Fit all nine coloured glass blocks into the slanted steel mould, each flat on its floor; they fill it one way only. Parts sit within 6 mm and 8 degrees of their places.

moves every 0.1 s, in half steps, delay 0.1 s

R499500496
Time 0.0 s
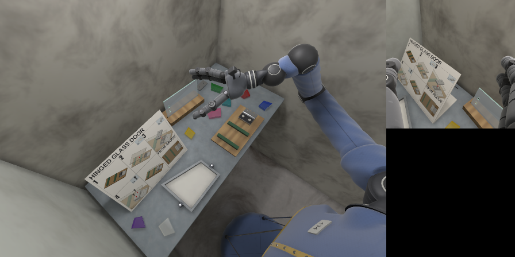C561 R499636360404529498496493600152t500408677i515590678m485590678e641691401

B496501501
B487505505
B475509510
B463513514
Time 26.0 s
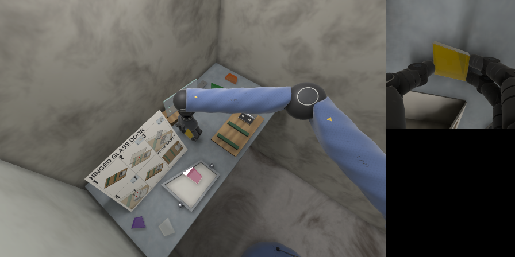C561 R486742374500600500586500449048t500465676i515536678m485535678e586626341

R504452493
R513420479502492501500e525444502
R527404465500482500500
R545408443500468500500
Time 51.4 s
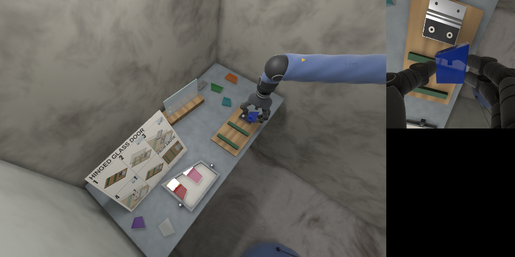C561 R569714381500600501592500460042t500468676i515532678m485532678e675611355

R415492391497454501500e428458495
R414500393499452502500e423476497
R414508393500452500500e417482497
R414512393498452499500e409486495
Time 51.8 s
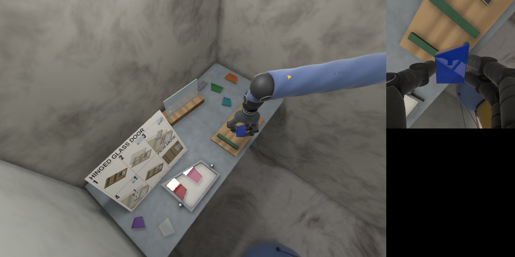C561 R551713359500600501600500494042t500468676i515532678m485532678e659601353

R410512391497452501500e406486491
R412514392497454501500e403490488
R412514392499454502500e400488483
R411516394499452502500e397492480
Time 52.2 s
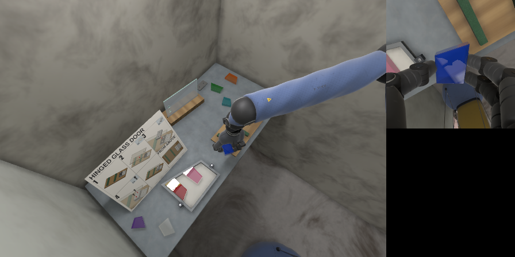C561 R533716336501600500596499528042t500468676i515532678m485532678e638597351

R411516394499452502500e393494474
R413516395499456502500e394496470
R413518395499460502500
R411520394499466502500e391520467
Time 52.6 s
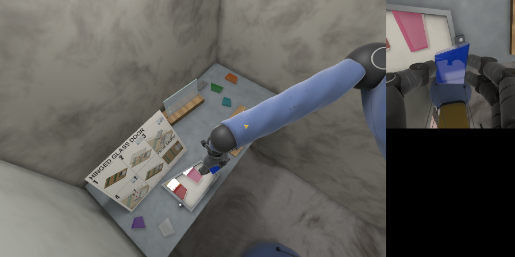C561 R514719314500600500581500559042t500468676i515532678m485532678e615595345

R413526395500474500500
R416532398500482500500
R425536409499488502500
R441538425
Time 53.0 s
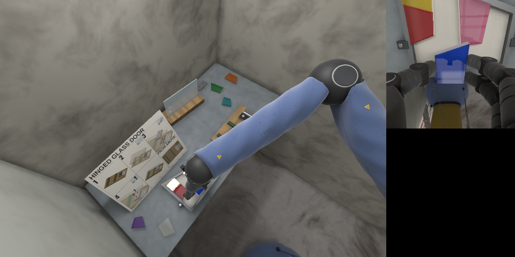C561 R496725292501600500569499572042t500468676i515532678m485532678e590599336

R462540449499498502500
R479534474
R491522489e489510496
hold
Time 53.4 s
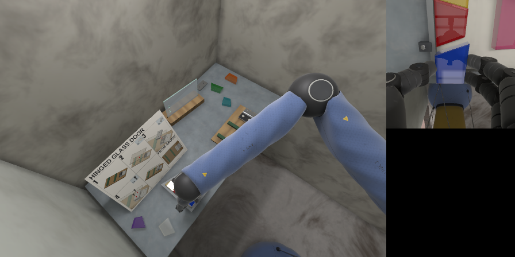C561 R489733283501600500568500573042t500468676i515532678m485532678e578605330

hold
hold
hold
R499504497
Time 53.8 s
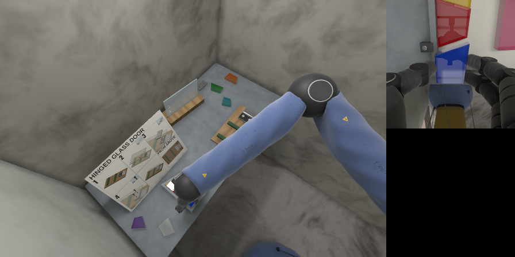C561 R489733283500600500568500573042t500468676i515532678m485532678e577605330

R499508497
R499510497
R501512498
R501512498
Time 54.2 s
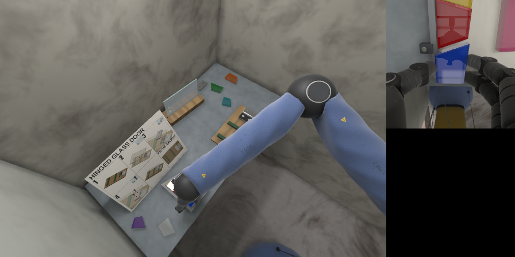C561 R488735283500600500568500573042t500468676i515532678m485532678e577606330

R499510497
R496510499
R498510499497500503500
R500510500492500506500
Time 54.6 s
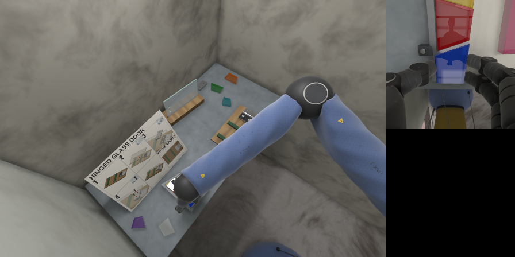C561 R488738283500600500568500574042t500468676i515532678m485532678e576607330

R501510503489500507500
R501510503489500507500
R502508501492500506500
hold
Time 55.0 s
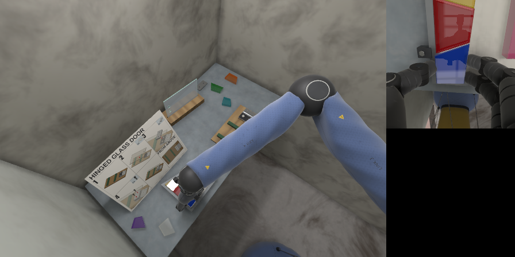C561 R488740284496600492568509573042t500468676i515532678m485532678e581611335

hold
R499500496
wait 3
R499500496
hold
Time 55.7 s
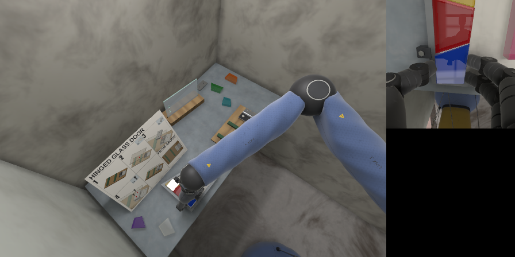C561 R488740284495599491568510573042t500468676i515532678m485532678e583613336

hold
R499500497498496499500
R499502497498494499500t500513496i500488497m500489497
R499502497500494500500t500504499i500496499m500496499
Rt500499500i500501500m500501500
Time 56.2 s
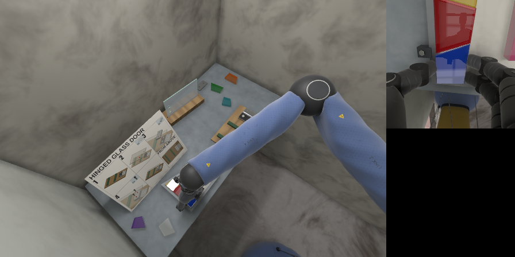C561 R488740284495599490566510574042t500468676i515532678m485532678e583613336

R499500497t500498500i500502500m500502500
Rt500497500i500502500m500503500
Rt500496500i500503500m500503500
hold
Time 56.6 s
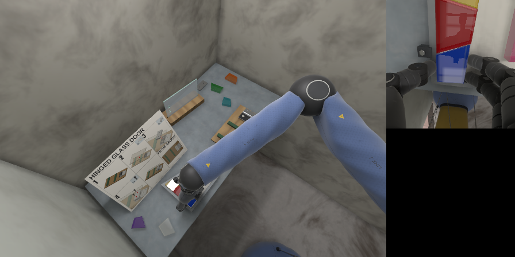C561 R488740284495599490565510575047t500465676i515535678m485535678e582613336

hold
Rt500499500
Rt500499500
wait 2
R501482498
R501458498
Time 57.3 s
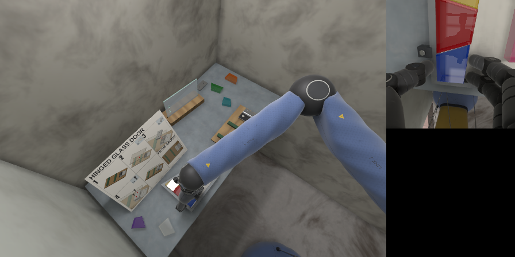C561 R488740284495599490565510575053t500462676i515537678m485537678e582613336

R501428496
R501410496e516444491
R499416497e513444487
R499434497
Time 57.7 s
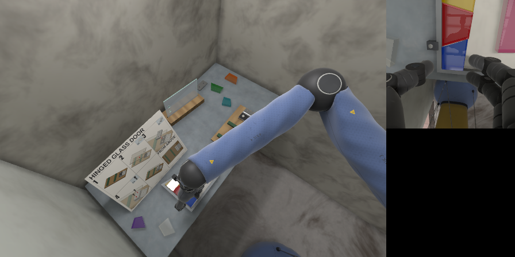C561 R488727284495599491565510575053t500462676i515537678m485537678e586604335

R501468496
hold
hold
hold
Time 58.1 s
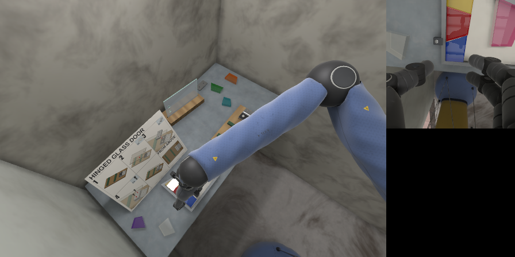C561 R488718284495599491565510575053t500462676i515537678m485537678e587599334

hold
B505498500
B514494500
R497502501 B524490500
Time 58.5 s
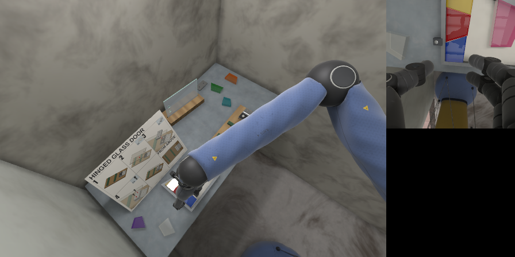C561 R487717285495599491565510575053t500462676i515537678m485537678e587599335

B531487500
B538485500
B542483500
B544482500
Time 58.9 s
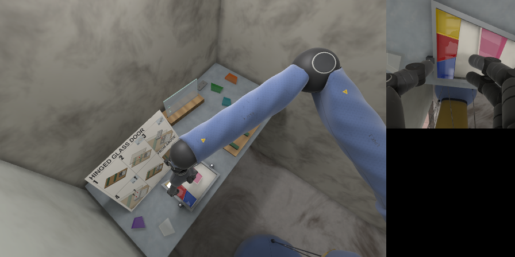C561 R480718299495599491565510575053t500462676i515537678m485537678e580599347

B542483500
B539484500
B534486500
B526490500
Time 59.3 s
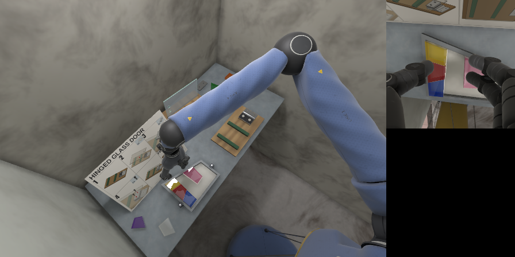C561 R471718315496599490565510575053t500462676i515537678m485537678e571599364

B516494500
hold
hold
hold
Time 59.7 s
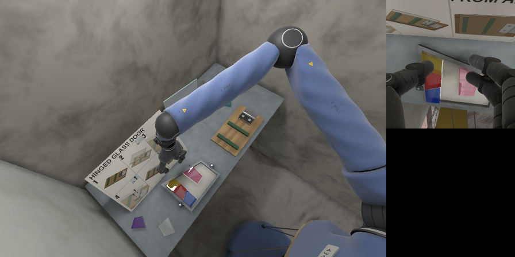C561 R468718320496599490565510575053t500462676i515537678m485537678e567598371

hold
hold
hold
hold
R499502472502498507500t500493501i500506500m500506500
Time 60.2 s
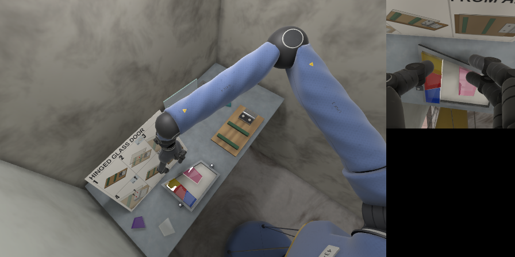C561 R468718321496599490565510575053t500462676i515537678m485537678e567599371

R498504449507494517500t500488501i500512500m500512500
R499508434516486535500t500489500
R499508428523478550500e527484509
R501508429529470558500e521484505
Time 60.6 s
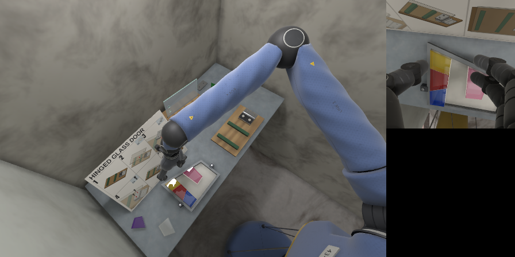C561 R467719312483598495559514579072t500452677i515547678m485546678e569599371

R502508431531464559500e514506509
R502512427535456552500
R499512415542448539500
R495512403543442523500
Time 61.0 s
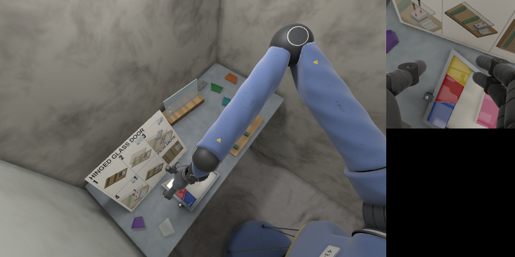C561 R467720298445584506529513595077t500449676i515549678m485549678e570598372

R491516396545438505500
R490516399540438482500e412464422
R487514407531440460500e419446409
R488514418522446446500e423434396
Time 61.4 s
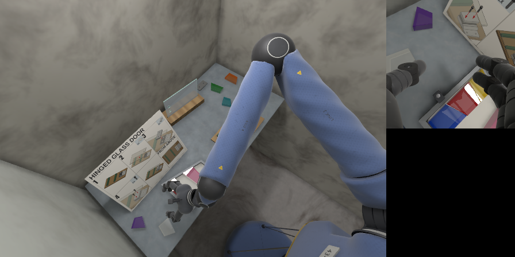C561 R465723277439579504484483597077t500449676i515549678m485549678e553596359

R488516428516454440500e422448393
R486516434509460442500e423474398
R487524432504468444500e418502400
R490530437501476452500
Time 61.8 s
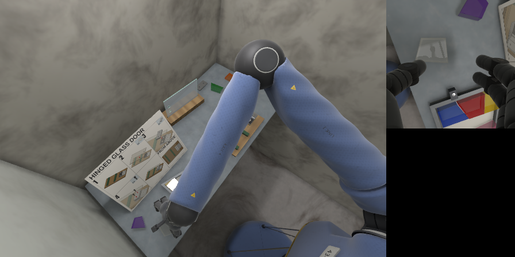C561 R464727262475597500445485582077t500449676i515549678m485549678e537586337

R493536451501486466500
R495534471501496484500
R500522487
hold
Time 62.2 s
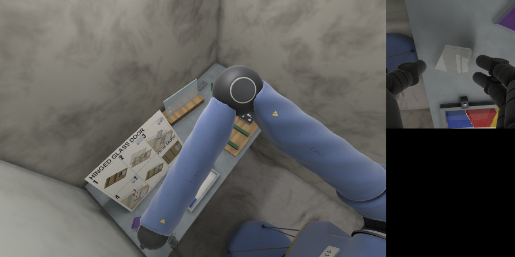C561 R463734252500600500434500575077t500449676i515549678m485549678e524590322

hold
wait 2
R500500500
hold
hold
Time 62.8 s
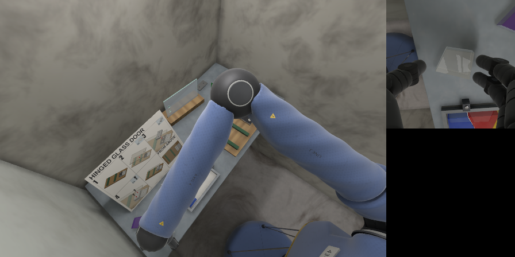C561 R462735251500600500434500575077t500449676i515549678m485549678e523591322

R502502501t500501500i500499500m500499500
R501510509t500502500i500498500m500498500
R499518515498502499500t500508500i500494500m500494500
R498524512t500503500i500498500m500498500
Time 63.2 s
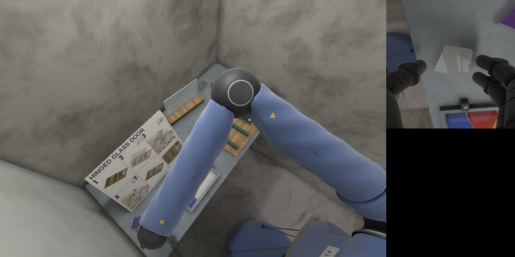C561 R462736253500600500434500575075t500451676i515548678m485548678e523591323

R501526504t500500501
R503524499t500498500
R501518496t500498500
R501508498
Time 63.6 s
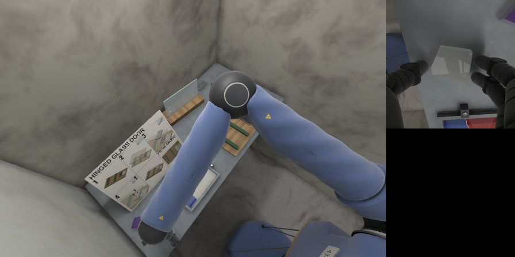C561 R462741254500600499435501576071t500452677i515546678m485546678e522596324

hold
Rt500504500i500496500m500496500
R501502498t500512500i500488500m500489500
Rt500505500i500496500m500496500
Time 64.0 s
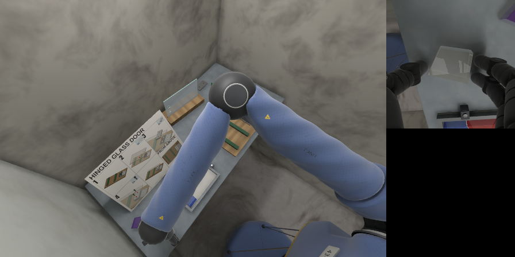C561 R462741254500600499435501576068t500454677i515544678m485544678e522596324

Rt500500499
Rt500507499i500495499m500495499
Rt500515497i500489498m500489498
Rt500520496i500485497m500485497
Rt500518496
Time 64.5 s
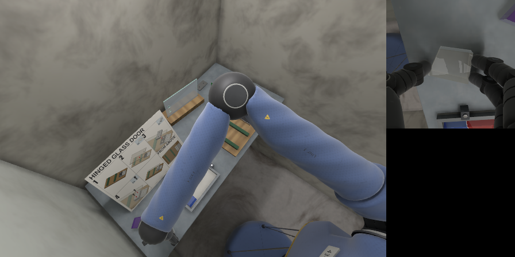C561 R462741254500600499435501576060t500458676i515541678m485541678e522596324

Rt500519496i500485497m500485497
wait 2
R504476501500502500500
R508450509500506500500
R519432532500526500500
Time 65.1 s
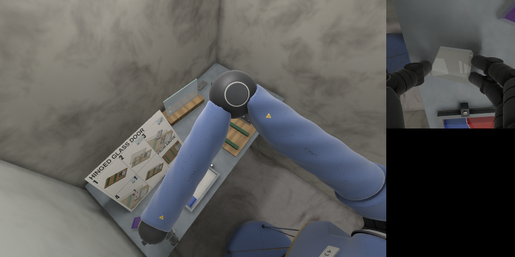C561 R462738255500600499436501576059t500459676i515540678m485540678e523595324

R533432551500548500500
R538446563500566500500
R538466563501578498500e553494562
R535480558501584498500e548504558
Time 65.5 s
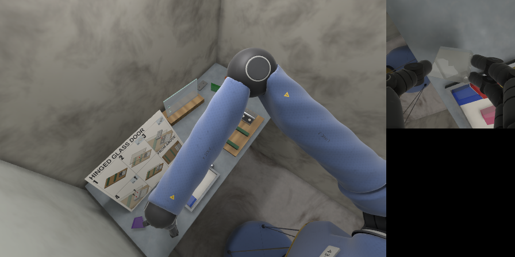C561 R469725266499600499469500595059t500459676i515540678m485540678e534588335

R532486555501586498500e544512557
R534492556501586498500e545516555
R534494556501586498500e545516553
R534496556500584500500e546518551
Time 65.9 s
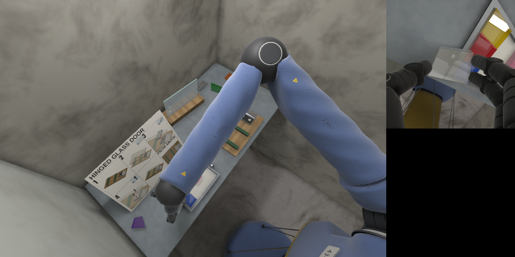C561 R476723279499600500533500595059t500459676i515540678m485540678e544590348

R532498555500584500500e547518550
R536500556501586498500e546518545
R534500556501586498500e545520543
R534502556501586498500e548518544
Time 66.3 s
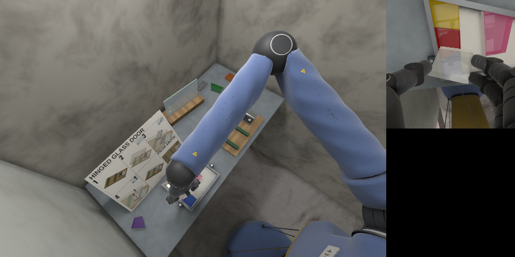C561 R483722291499600500583501556059t500459676i515540678m485540678e555594360

R535504554501586498500e546518539
R534504556503584499500e545520536
R534504556503584499500e549520538
R536508563501584498500e554522539
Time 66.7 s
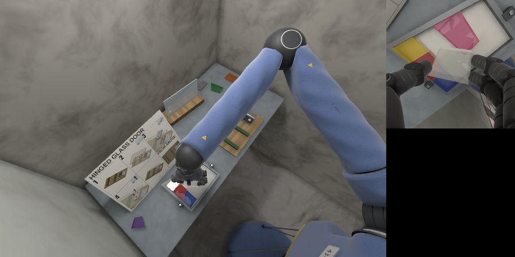C561 R490723304499600501600501496059t500459676i515540678m485540678e565598369

R540514568500578500500e561524539
R541524571500564500500e562528540
R540534564501544498500e554530535
R528538543503522499500
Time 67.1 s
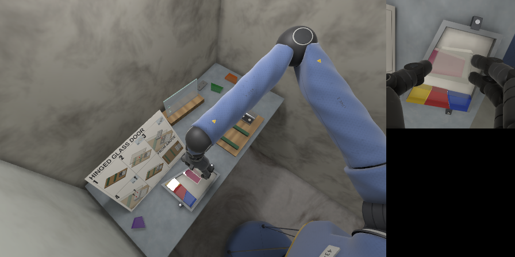C561 R499727319500600501584500446059t500459676i515540678m485540678e579604378

R516536522
R506520506
hold
R501500498500500500500
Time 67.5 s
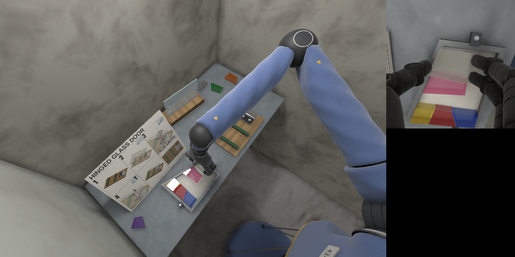C561 R501733324500600502581501441059t500459676i515540678m485540678e583609382

hold
R499500496
R501502492
R503504491
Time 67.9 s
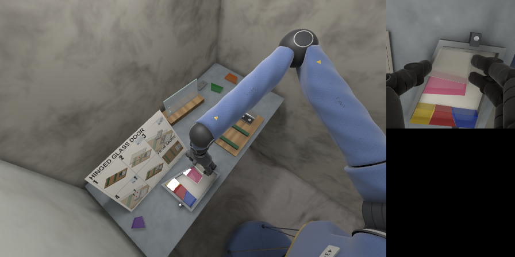C561 R502733324500600501581501441059t500459676i515540678m485540678e583609382

R505508491
R503510492
R501510496
R499510497
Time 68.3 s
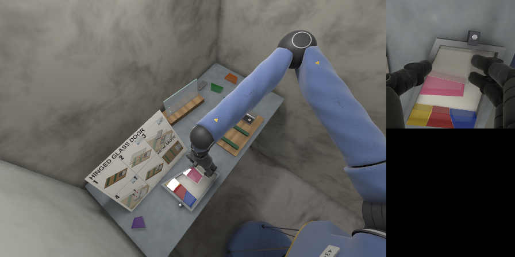C561 R502735323500600501581501441059t500459676i515540678m485540678e583610382

R497510497502502501500
R497510495
R499510496503500503500
R501510496
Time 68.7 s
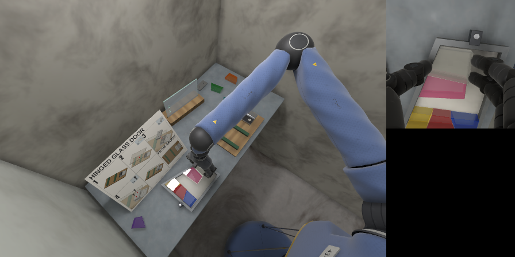C561 R502737322500600502581501441059t500459676i515540678m485540678e581611382

R501510496503500503500
R499512496505500504500
R501510496505500504500
R501506496
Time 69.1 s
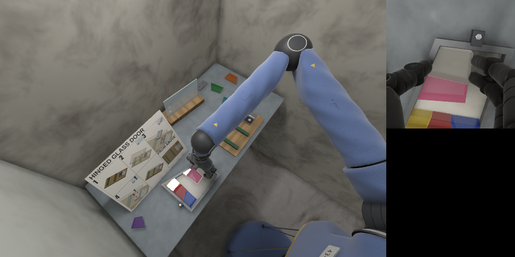C561 R502739322497600505581505441059t500459676i515540678m485541678e581613382

hold
hold
R501500498t500513497i500490498m500489498
Rt500504500i500497500m500497500
Rt500499500i500501500m500501500
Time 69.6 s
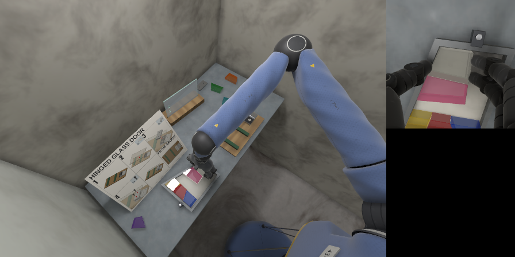C561 R502740322497600505581506441059t500459676i515541678m485541678e581613382

Rt500498500i500502500m500502500
Rt500497500i500503500m500503500
Rt500497500i500504500m500504500
Rt500497500i500503500m500503500
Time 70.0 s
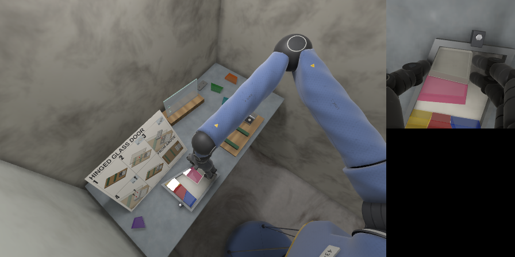C561 R502740322497600505581506441065t500456677i515543678m485543678e581613382

hold
R501496496
R501474496t500499500e506478496
R501448503e520462498
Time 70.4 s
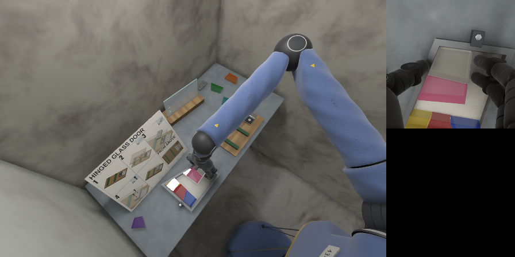C561 R502739322497600505581506441069t500454677i515545678m485545678e581613382

R508418520503504505500e546448503
R519404542505512510500t500501500i500499500m500499500e575446510
R532410568509528518500t500505500i500497500m500497500e605458521
R539430585513544525500t500501500i500499500m500499500e620476526
